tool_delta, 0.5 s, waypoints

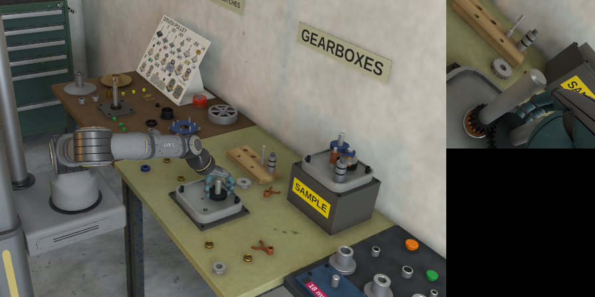R 41 897 1249, 1 100 -1, 92 0 39, 50, tips 12 7 105, 20 69 105, 5 70 105. Base. Camera 947, 3 51 86, 100 -6 0

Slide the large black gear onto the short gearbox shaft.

R500500502500500500501t500499500i500501500m500501500 B500500500
